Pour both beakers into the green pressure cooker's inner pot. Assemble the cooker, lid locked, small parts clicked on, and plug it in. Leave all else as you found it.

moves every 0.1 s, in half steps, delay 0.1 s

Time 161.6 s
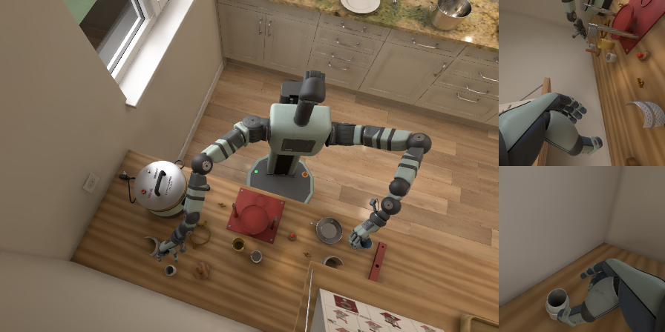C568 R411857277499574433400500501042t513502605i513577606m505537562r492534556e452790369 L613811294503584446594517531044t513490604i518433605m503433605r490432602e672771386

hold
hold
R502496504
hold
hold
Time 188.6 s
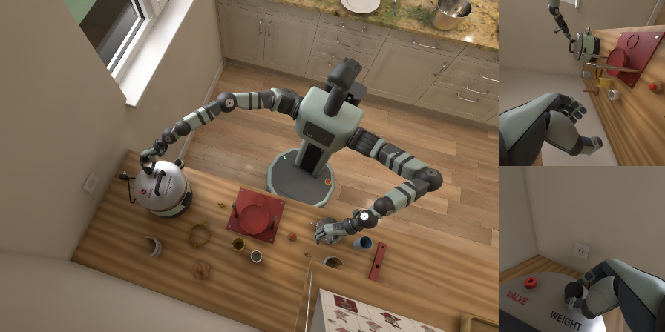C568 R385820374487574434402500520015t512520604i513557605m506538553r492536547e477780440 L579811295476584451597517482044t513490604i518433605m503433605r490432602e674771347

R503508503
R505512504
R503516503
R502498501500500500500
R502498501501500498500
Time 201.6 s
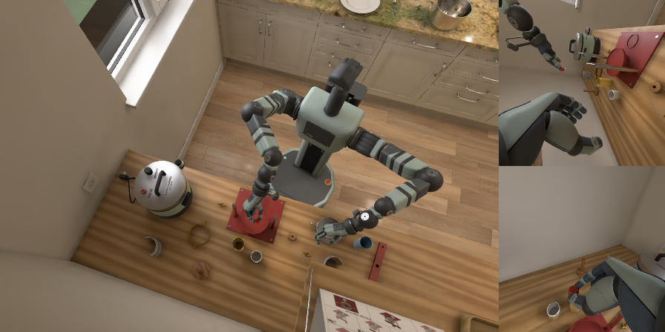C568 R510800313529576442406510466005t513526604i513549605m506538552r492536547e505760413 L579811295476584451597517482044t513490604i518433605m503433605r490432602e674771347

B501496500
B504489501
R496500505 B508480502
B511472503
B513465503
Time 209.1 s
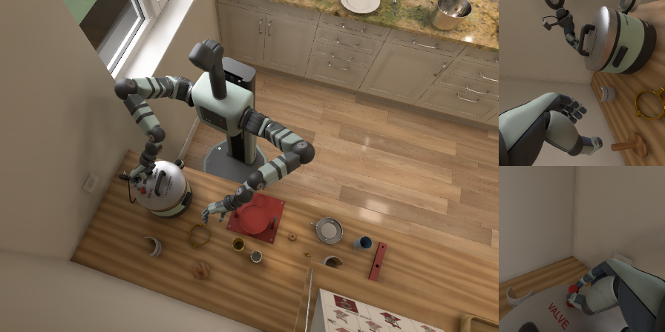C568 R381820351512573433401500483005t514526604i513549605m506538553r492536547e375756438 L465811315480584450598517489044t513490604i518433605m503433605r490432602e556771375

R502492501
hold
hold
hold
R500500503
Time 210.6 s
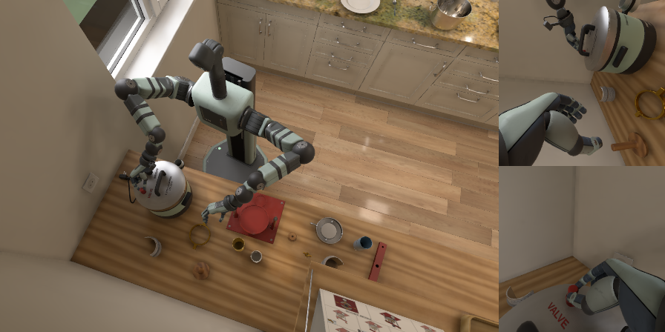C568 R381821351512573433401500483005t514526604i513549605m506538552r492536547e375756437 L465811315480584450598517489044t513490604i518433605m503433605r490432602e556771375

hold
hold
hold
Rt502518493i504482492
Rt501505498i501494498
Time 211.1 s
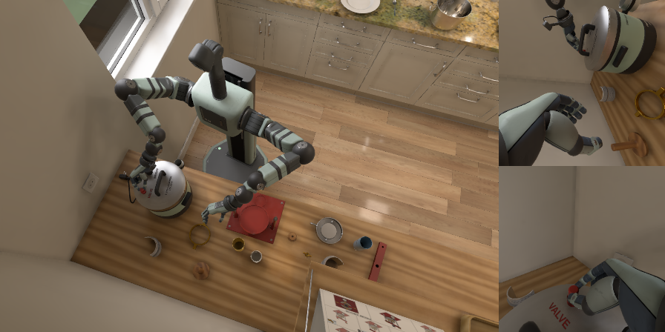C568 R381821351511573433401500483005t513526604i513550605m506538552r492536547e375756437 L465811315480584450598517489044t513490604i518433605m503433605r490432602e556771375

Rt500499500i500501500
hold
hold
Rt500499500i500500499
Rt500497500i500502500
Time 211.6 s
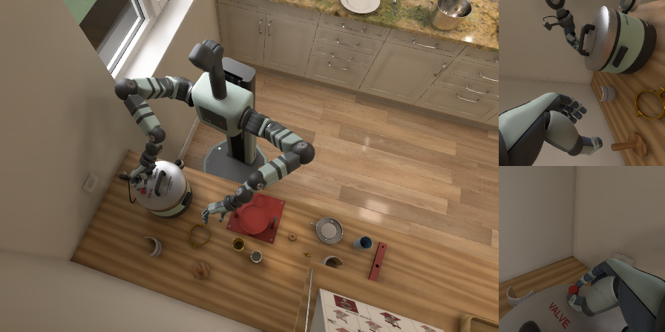C568 R381821351512573433401500483008t513524604i513552605m506538552r492536547e375756437 L465811315480584450598517489044t513490604i518433605m503433605r490432602e556771375

Rt500493500i500508500m500500502r500499503
Ri500510500m500498504r500498505
Rt500496500i500506500m500498507r500498505
Rm500499506r500499505
Rm500500505
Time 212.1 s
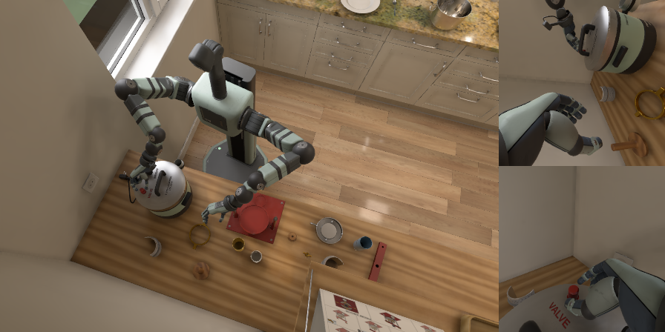C568 R381821351512573433401500483018t513518604i513561605m506536558r492534552e375756437 L465811315480584450598517489044t513490604i518433605m503433605r490432602e556771375

R500496503m500500503r500500503
R500484503m500500502
R499472502503500500500
R494472501510500500500
R490480500516500503500
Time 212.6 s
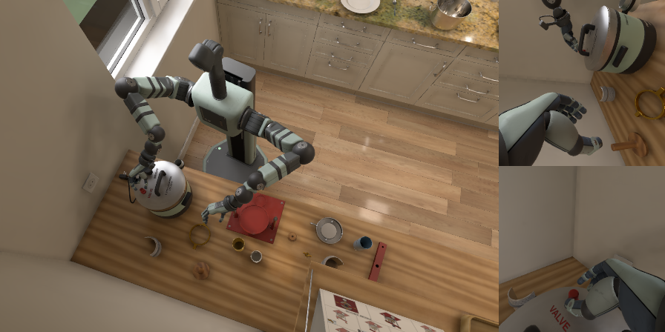C568 R381817351512574434401500483018t513518604i513561605m506536562r492534555e376755438 L465811315480584450598517489044t513490604i518433605m503433605r490432602e556771375

R485492496525500505500
R484498494529500506500
R485500493529498506500
R488498495525498505500
R488498498520500504500
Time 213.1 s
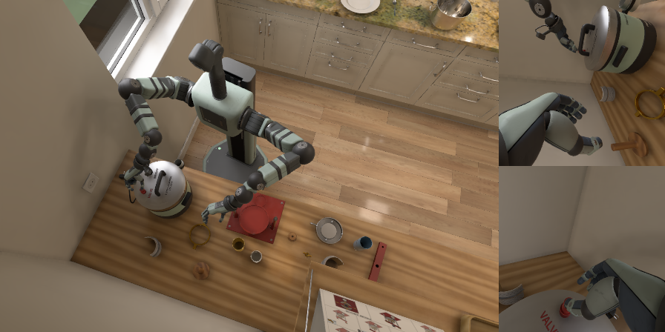C568 R378816349509587452402500482018t513518604i513561605m506536562r492534555e380753436 L465811315480584450598517489044t513490604i518433605m503433605r490432602e556771375

R492498501513500503500
R496500502507500501500
hold
hold
hold
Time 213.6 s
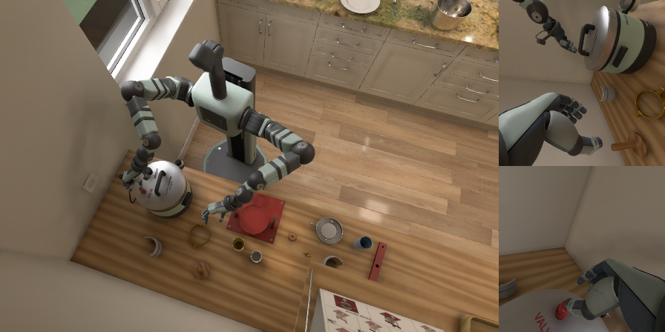C568 R377816349507591460402500482018t513518604i513561605m506536562r492534555e384753433 L465811315480584450598517489044t513490604i518433605m503433605r490432602e556771375

R497500503e507496498
R497504503e510494498
R497508503e510496498
R497510503499500502500e508498496
R497510503e507500495
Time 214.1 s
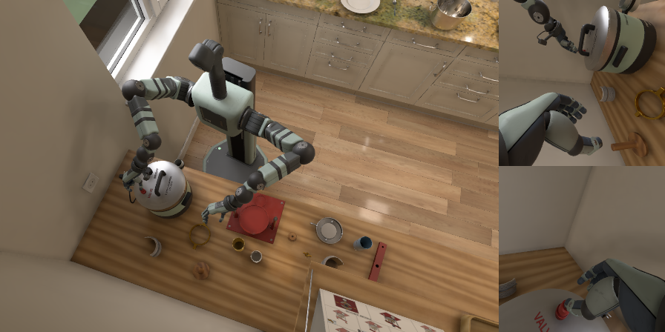C568 R376818349507591460402500482018t513518604i513561605m506536562r492534555e385752433 L465811315480584450598517489044t513490604i518433605m503433605r490432602e556771375

R499512504
R499516504t498500501
R497518503
R497520503
R497524503t496499501
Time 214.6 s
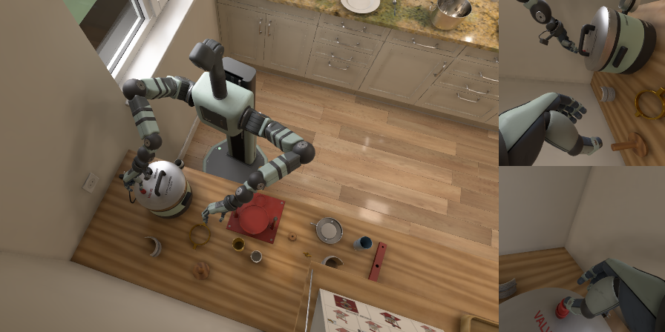C568 R376819350507591459402500482017t515519604i513561605m506536562r492534555e385751433 L465811315480584450598517489044t513490604i518433605m503433605r490432602e556771374

R499528502
R497532500t494498501
R497536500t493498500
R496540499t491497500
R495502496500500500500
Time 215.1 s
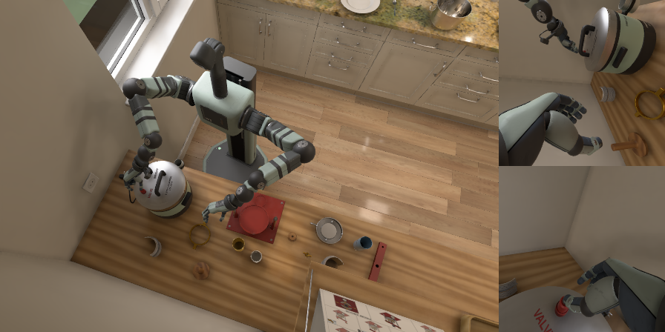C568 R377819350508590458402500482016t518520604i513561605m506536562r492534555e385752433 L465810316480584449598517489044t513490604i518433605m503433605r490432602e555771374

R497502495504500501500t488496501
Rt489496500
Rt494498500
R501508506500500503500
Rt495498500
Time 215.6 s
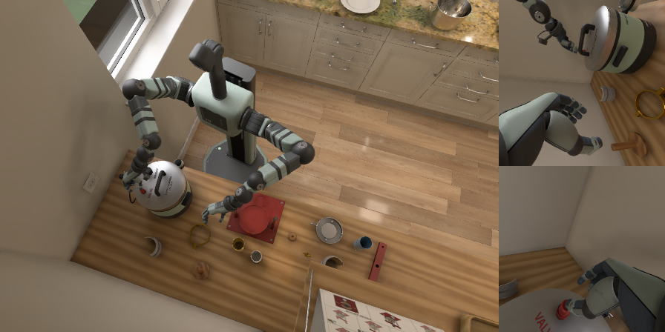C568 R376818349508591459402501482017t511518604i513561605m506536562r492534555e385751433 L465811315480584450598517489044t513490604i518433605m503433605r490432602e556771374

Rt496496500i500501500
R499498504502500501500t496492500i500504500
R501482506t496490500i499505500
R503474521t497490500
R504476545t503497500
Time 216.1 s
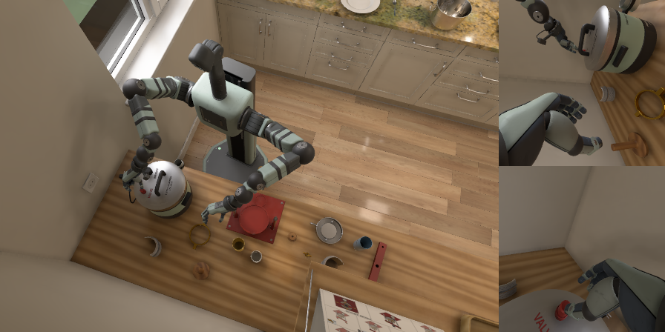C568 R376816349507591459402500483027t508511605i513564605m506536562r492534555e386751434 L465811315480584450598517489044t513490604i518433605m503433605r490432602e556771375

R506486565500498500500t505502500i500501500 L501498506
R507494570
R507498570502498501500t503503500
R506500568
R507504555
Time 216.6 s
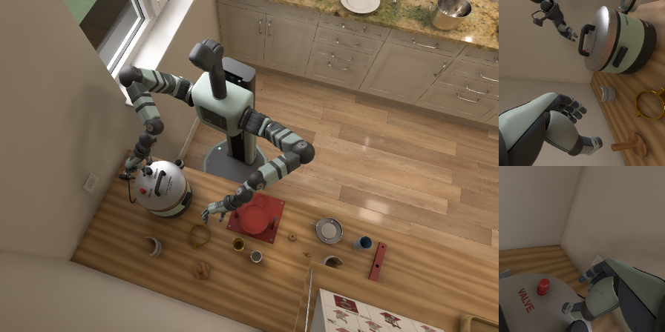C568 R378814364507591460402499481027t512511605i512566605m506536562r492534555e382746445 L465811315480584450598517489044t513490604i518433605m503433605r490432602e556771375

R504510539501498498500
R502510523
hold
hold
hold
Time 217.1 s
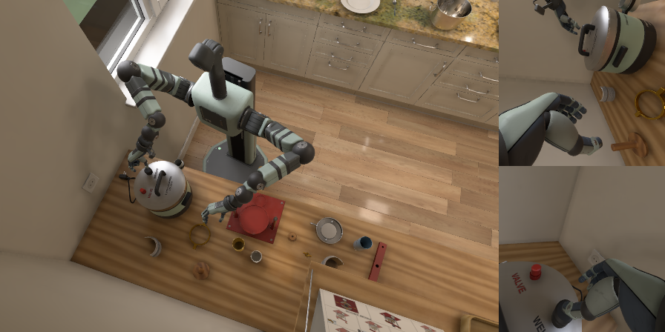C568 R379815372508591460402500480026t513512605i512566605m506536562r492534555e380745451 L465811315480584450598517489044t513490604i518433605m503433605r490432602e556771374

hold
hold
R499502504
R497508503
R499510504
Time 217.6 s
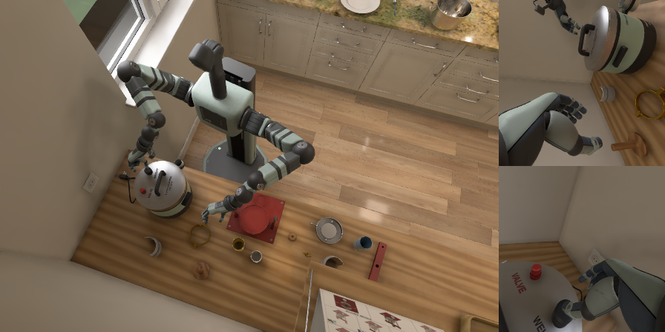C568 R379816372508592460402500480026t513512605i512566605m506536562r492534555e380745450 L465811315480584450598517489044t513490604i518433605m503433605r490432602e556771374

R499512504
R500510503
R500510503
R500514503
R499516504t499500500
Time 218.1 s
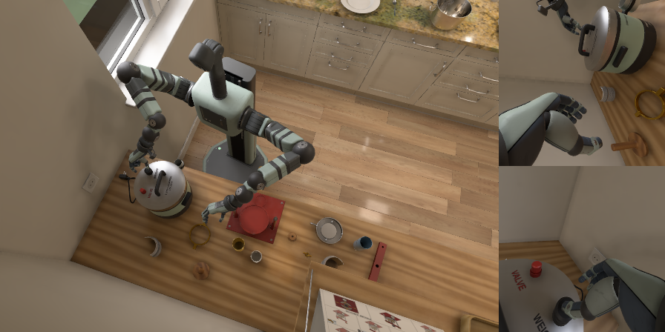C568 R379818372508591460402500480026t514513605i512566605m506536562r492534555e379745450 L465811315480584450598517489044t513490604i518433605m503433605r490432602e556771374

R499520502t497500500
R499524502
R499524502t495500500
R499528502t494500500
R499532502t492500500
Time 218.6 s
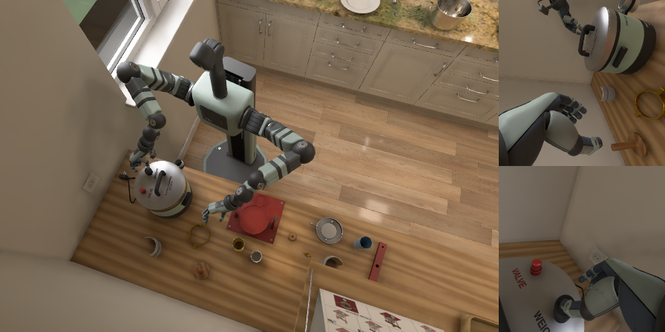C568 R379819373509591459402501480026t517513604i512566605m506536562r492534555e378746450 L465811316480584450598517489044t513490604i518433605m503433605r490432602e555771374

R500536500t491500500
R498540499t489499500e500512472
R495502496502500501500t487499501e505498497
R494500495503500503500t486498501e511496496
Rt486498500
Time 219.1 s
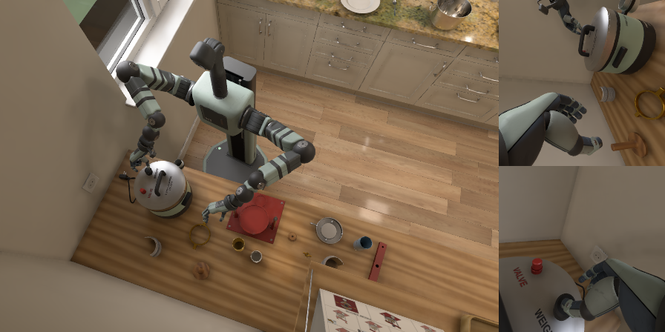C568 R379818373511590459402502480026t513513604i512566605m506536562r492534555e377746450 L465811315480584450598517489044t513490604i518433605m503433605r490432602e555771374

hold
Rt493501499
hold
Rt494501500
R497512503503500505500
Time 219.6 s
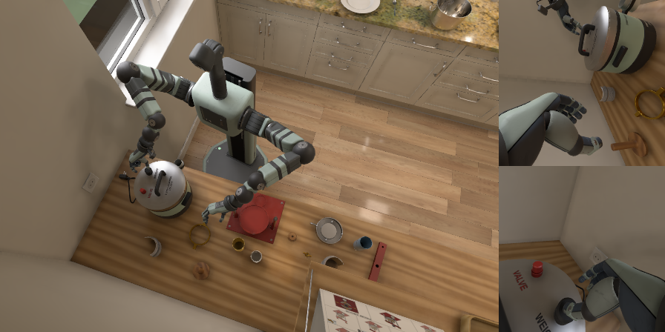C568 R379818372509591459402501480026t511512604i512566605m506536562r492534555e379746450 L465811315480584450598517489044t513490604i518433605m503433605r490432602e556771374

R497516503
R497522503503502505500t495501499
R496528502
R496532502503500503500
R496532499t494501500
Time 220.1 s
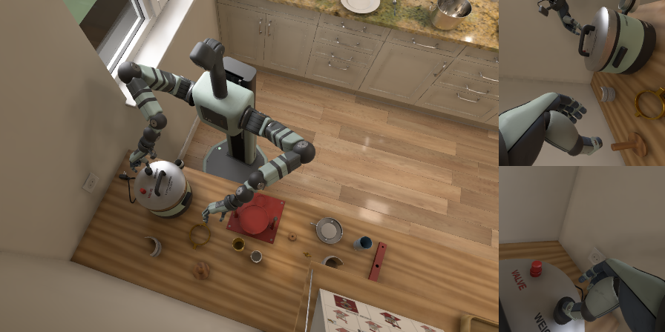C568 R379818372507591459402499481026t513512604i512566605m506536562r492534555e380745449 L465811316480584449598517489044t513490604i518433605m503433605r490432602e555771374

R496532499
hold
Rt492502500
hold
Rt491502500
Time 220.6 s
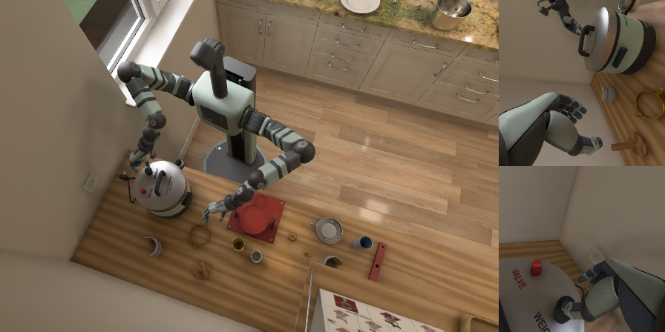C568 R379818373508591459402500481026t514512604i512566605m506536562r492534555e379746449 L465811316480584449598517489044t513490604i518433605m503433605r490432602e555771374

R497532497
R496534499t490502501
R496536499505500507500
R494538501
R494540501t488501500
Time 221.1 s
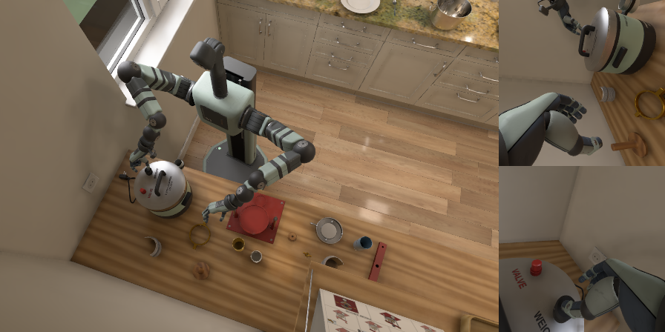C568 R379818373508591459402500480025t515513605i512566605m506536562r492534555e379746449 L466811316480584449598517489044t513490604i518433605m503433605r490432602e555771374

hold
R494542498t486500499
hold
Rt485501498
hold
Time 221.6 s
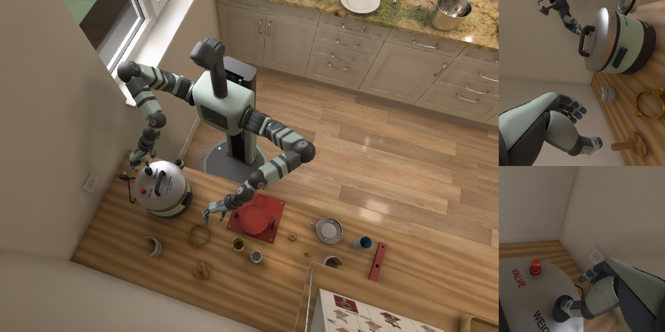C568 R379818373508591459402500480026t516513605i512566605m506536562r492534555e379746450 L466811316480584449598517489044t513490604i518433605m503433605r490432602e555771374

Rt484501498
R496534499t483501499
R496520499
R494506498t482501499
R496494499505500507500
